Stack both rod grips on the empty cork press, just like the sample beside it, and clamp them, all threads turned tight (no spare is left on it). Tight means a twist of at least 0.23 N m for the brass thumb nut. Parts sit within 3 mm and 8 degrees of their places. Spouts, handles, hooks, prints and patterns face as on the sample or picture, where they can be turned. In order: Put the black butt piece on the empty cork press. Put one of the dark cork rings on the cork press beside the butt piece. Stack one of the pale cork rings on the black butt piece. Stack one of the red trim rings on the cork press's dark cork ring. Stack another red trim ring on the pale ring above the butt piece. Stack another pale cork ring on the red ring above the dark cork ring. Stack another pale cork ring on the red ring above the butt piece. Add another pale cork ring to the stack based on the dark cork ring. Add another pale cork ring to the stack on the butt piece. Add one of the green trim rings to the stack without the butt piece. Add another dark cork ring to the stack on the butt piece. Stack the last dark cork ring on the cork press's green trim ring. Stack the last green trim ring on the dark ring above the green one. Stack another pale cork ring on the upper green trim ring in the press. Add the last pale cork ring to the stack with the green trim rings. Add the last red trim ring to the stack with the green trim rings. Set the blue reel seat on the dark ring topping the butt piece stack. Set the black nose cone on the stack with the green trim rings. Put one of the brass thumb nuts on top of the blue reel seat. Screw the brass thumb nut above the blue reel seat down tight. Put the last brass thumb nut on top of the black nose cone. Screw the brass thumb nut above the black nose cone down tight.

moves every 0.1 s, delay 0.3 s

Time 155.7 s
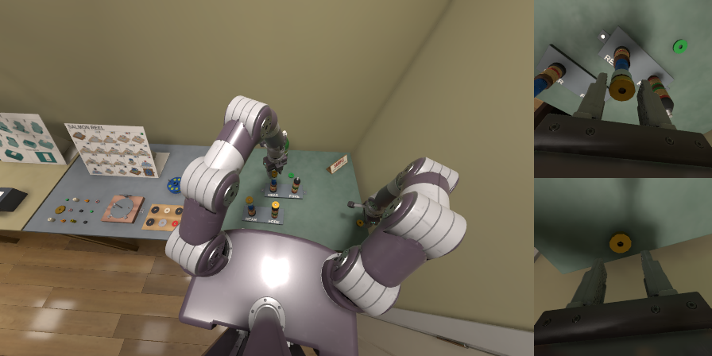C559 R619715320520598497517499599049e594591305 L507683365500600500578500563043e488569329

L499499498500443499500
L499499499500442499500
L499499499499442499500
L499499499499443500500
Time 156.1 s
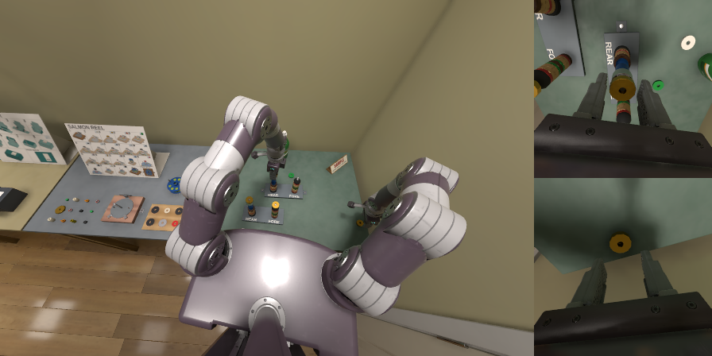C559 R619715320520598497517499599049e594591305 L507683365500600500495500600043e488569329

L499499499500443500500
L499499499500443500500
L499499499500442499500
L499499499500443499500
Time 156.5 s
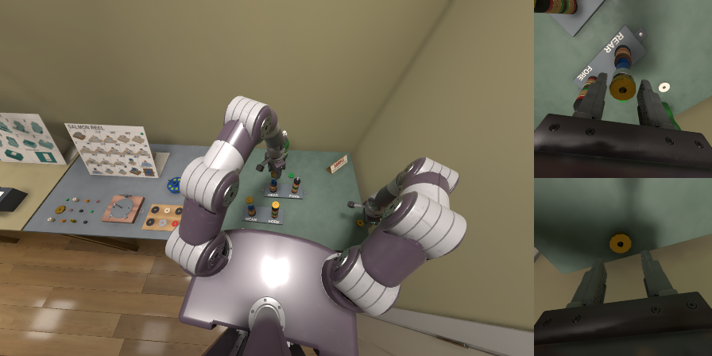C559 R619715320520598497517499599049e594591305 L507683365500600500429500571043e489569329

L499499499500442499500
L500499499500442499500
L500499500500443500500
L499499500500443500500
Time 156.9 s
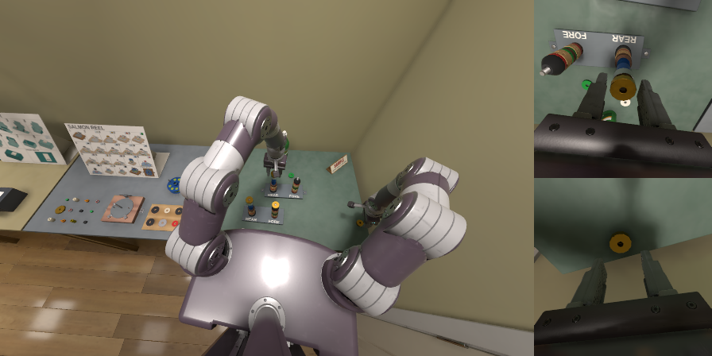C559 R619715320520598497517499599049e594591305 L507683365500600500400500495043e488569329

L499500499500443499500
L499500499500442499500
L499499500500442499500
L499499500500443500500
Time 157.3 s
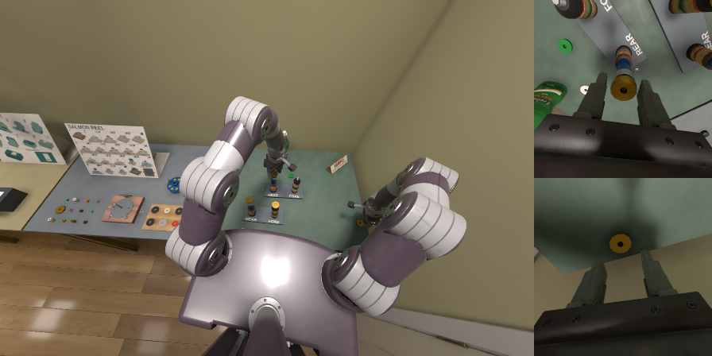C559 R619715320520598497517499599049e594591305 L508683365500600500437500423043e489569329

L499499499500443500500
L499499499500442500500
L499499499500442499500
L498499500500447499500
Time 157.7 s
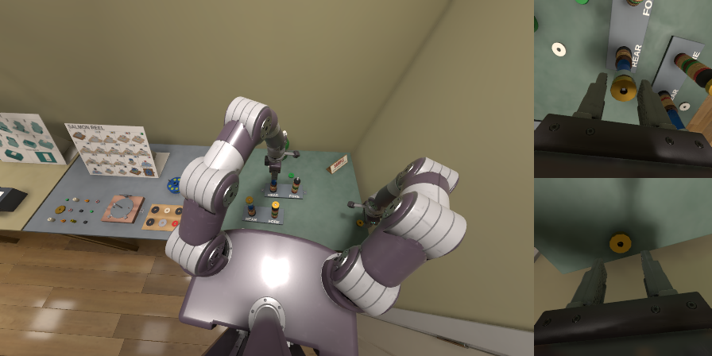C559 R619715320520598497517499599049e594591305 L508683365500600500515500401043e489569329

L498499500500465500500
hold
hold
L499499499500500500486
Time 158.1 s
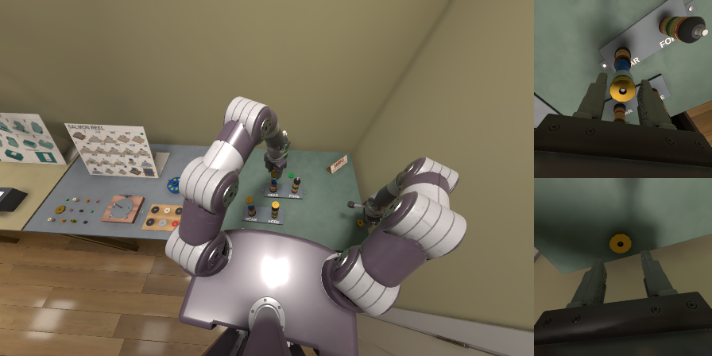C559 R619714320520598497517499599049e594591305 L508683366500600500576500435043e488569329

hold
hold
hold
hold
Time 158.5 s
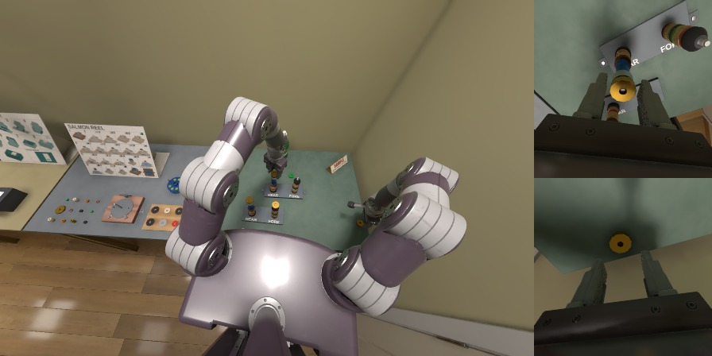C559 R619715320520598497517499599049e594591305 L508683366500600500577500437032e488569329

L499499499501501500496
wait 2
L499500499500523500500
L499500499500546500500
L498500498500556500500
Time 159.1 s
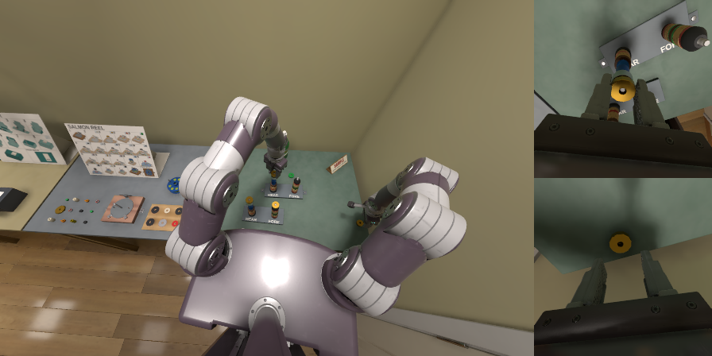C559 R619714320520598497517499599049e594591305 L508683366500600500577500436032e489569329

L498500499500557500500
L498500499500558501500
L498500499500558501500
L498500499500558500500
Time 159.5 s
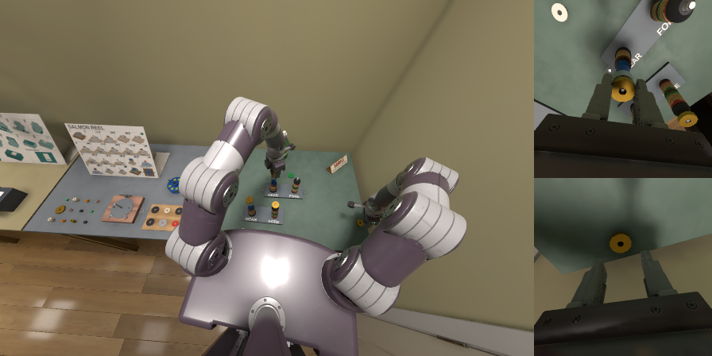C559 R619715320520598497517499599049e594591305 L508683365500600500525500403031e488569329

L498500500500558500500
L498500500500558500500
L498500500501558500500
L498500501501557501500
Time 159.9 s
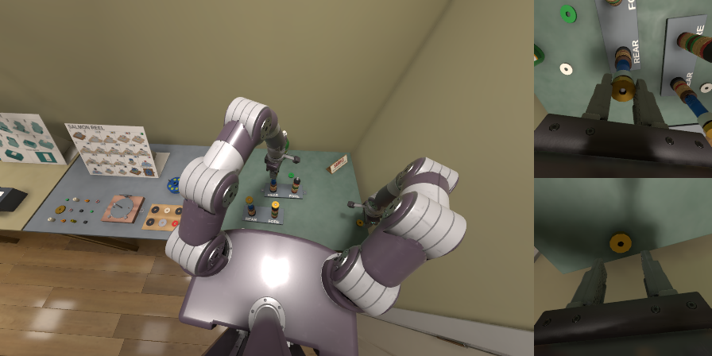C559 R619714320520598497517499599049e594591306 L508683365500600500444500417031e488569329

L498500501501557501500
L498500501500557500500
L499500501500558500500
L499500501501558500500
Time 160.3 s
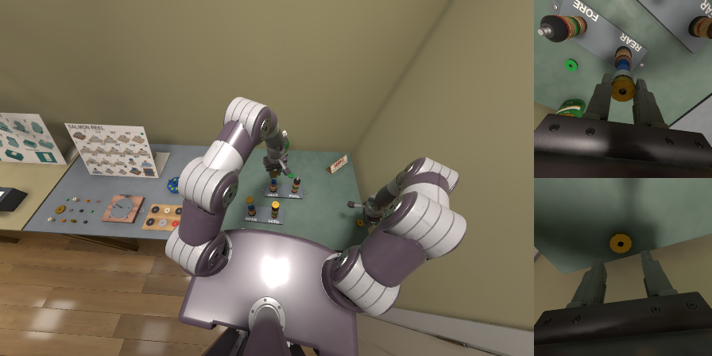C559 R619714320520598497517499599049e594591306 L507683365500600500401500486031e488569329

L499500501501558500500
L500500501501557500500
L500500501501557500500
L500500501501557500500
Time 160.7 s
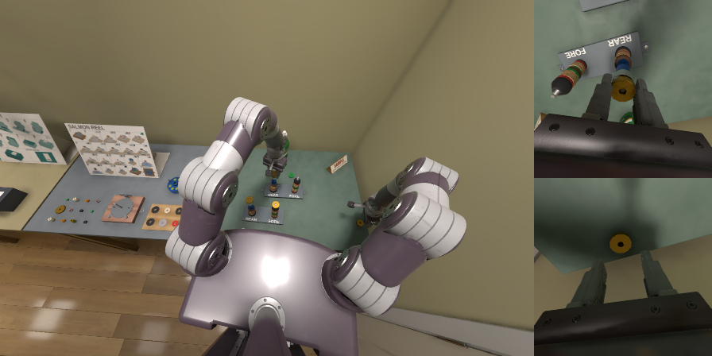C559 R619714320520598497517499599049e594591306 L507683365500600499423501564031e488569329

L500500501501557500500
L500500501501557500500
L501500500501558500500
L501500500501558500500
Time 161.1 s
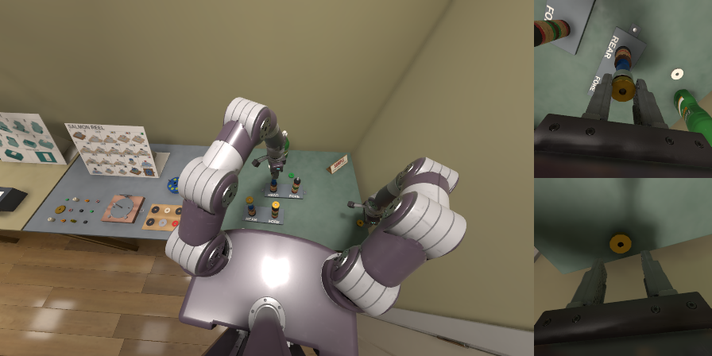C559 R619714320520598497517499599049e594591305 L507683365500600499496501600031e488569329

L501500500501557500500
L501500499501557500500
L500500499501558499500
L500500499501558499500
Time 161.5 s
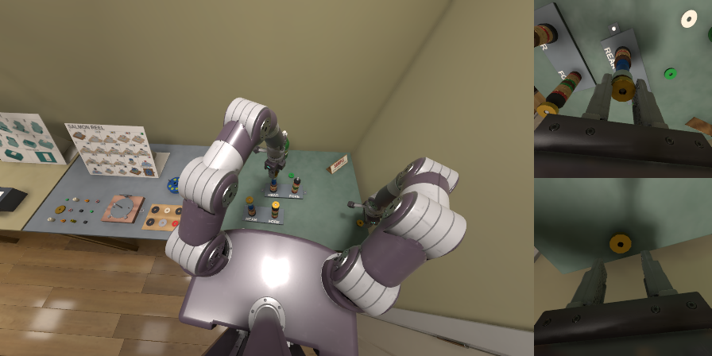C559 R619714320520598497517499599049e594591305 L507683366499600499572501570031e489570329

L500500499501554500512
L500500499500534500500
L499500499500513500500
hold
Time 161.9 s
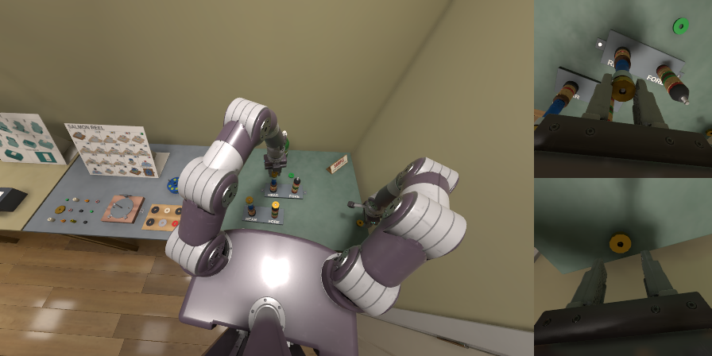C559 R619715320520598497517499599049e594591305 L507683366500600500600500494031e488570329

hold
L499499499
L499499499500496500500
L499499499500477499500
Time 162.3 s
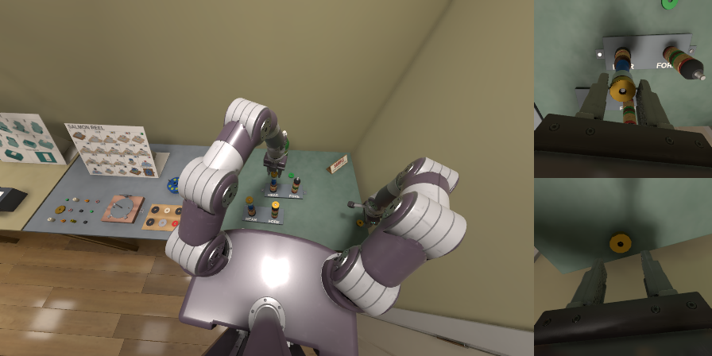C559 R619715320520598497517499599049e594591305 L507684366500600500596500473043e488570329

L499499499500456499500
L498499499500444500500
L498499499500442500500
L499499499500442500500
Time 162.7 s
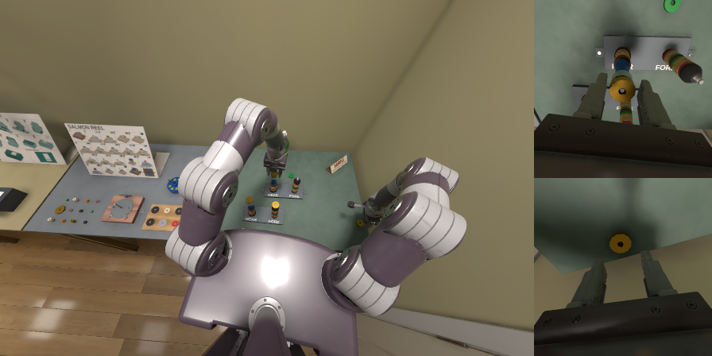C559 R619714320520598497517499599049e594591305 L508684366500600500600500495043e488570329

L499499499500443499500
L499499499500443499500
L498499499500442500500
L499499499500442500500
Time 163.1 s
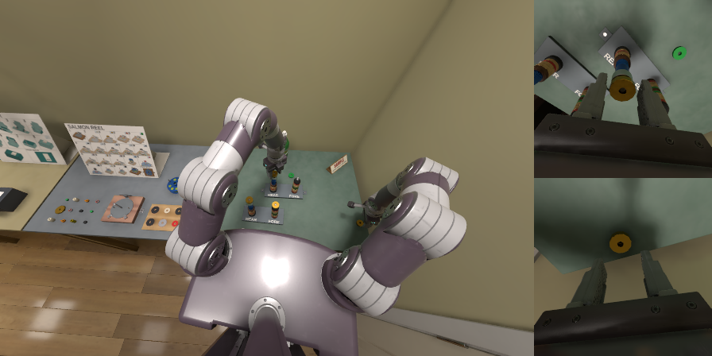C559 R619715320520598497517499599049e594591305 L507684365500600500563500578043e488570328

L499499499500443499500
L499499499500443499500
L499499499499442500500
L499499499499442500500
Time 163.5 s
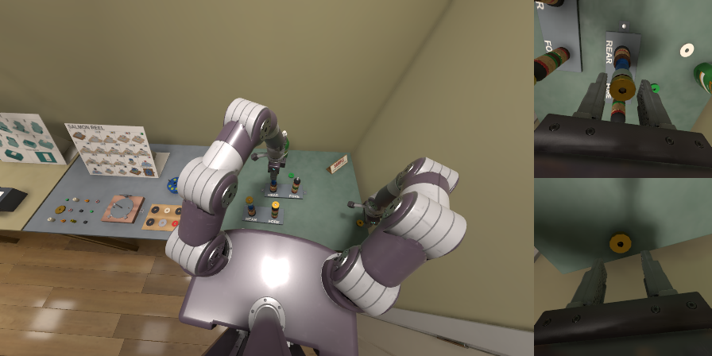C559 R619714320520598497517499599049e594591305 L507684365500600500495500600043e488569328

L499499499500443499500
L499499499500442499500
L499500499500443499500
L499500499500442500500
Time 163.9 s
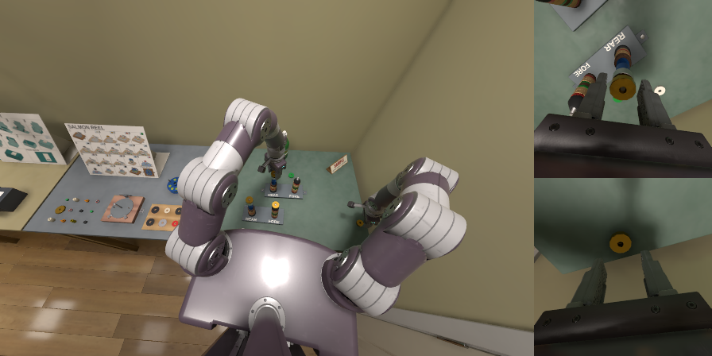C559 R619715320520598497517499599049e594591305 L507683365500600500422500563043e488570328

L499499499500442500500
L500499499500442499500
L500499499500443499500
L499499499500443499500
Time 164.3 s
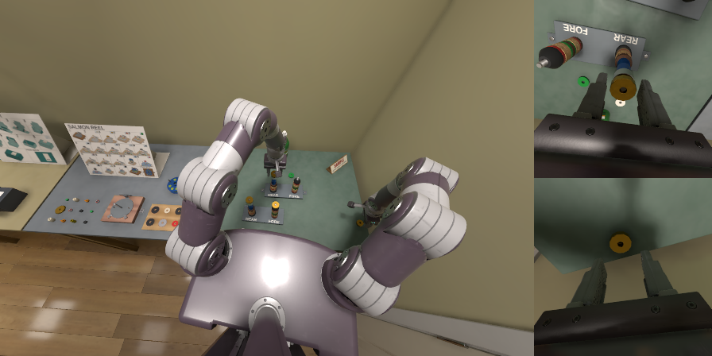C559 R619714320520598497517499599049e594591305 L508684365500600500401500484043e488570328

L499499500500443500500
L499499500500442500500
L499499499500442499500
L499499499500443499500
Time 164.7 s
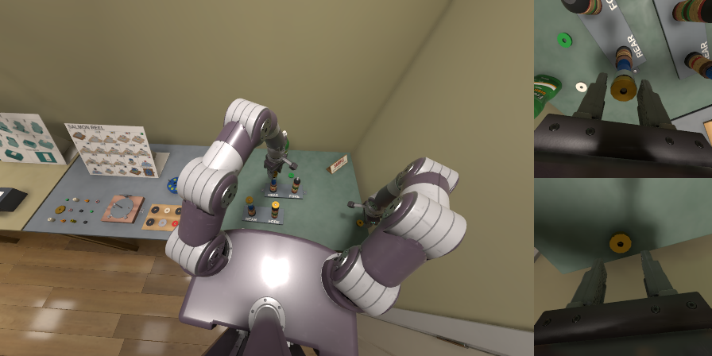C559 R619715320520598497517499599049e594591305 L508683365500600500445500416043e488570328

L498500499500443499500
L498500500500442500500
L499499500500446500500
L499499500500466500500
